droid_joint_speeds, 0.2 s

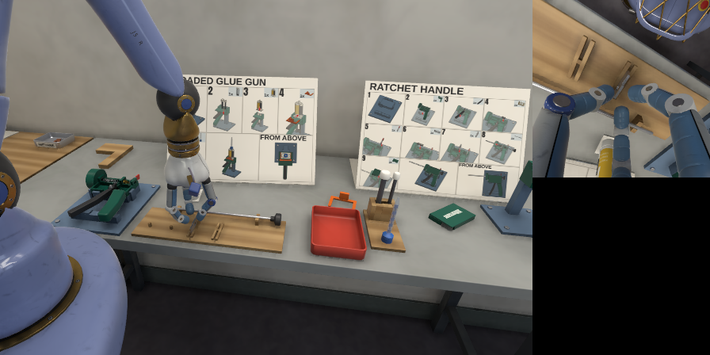R joints 12 23 -26 135 23 26 -136, 320 -181 38, 0 1 -100, 18 98 1, 18, tips 0 -17 147, 14 9 147, -15 9 146. Torso joints 475. Base. Camera -222 -314 443, 86 -5 -50, -4 -100 2

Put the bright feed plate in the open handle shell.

[0.15, 0.16, 0.17, 0.01, 0.15, -0.17, -0.14, 0.87, 0.000, 0.000, 0.000, 0.000, 0.000, 0.000, 0.000, 0.000, 0.000, 0.000, 0.000, 0.000, 0.00]
